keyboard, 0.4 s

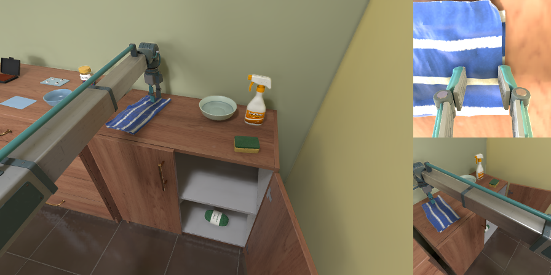R -243 535 928, 0 100 0, 42 0 91, 38. Base. Camera 1360, 2 65 76, 100 -3 0

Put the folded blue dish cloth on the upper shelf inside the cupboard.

> f7 x3
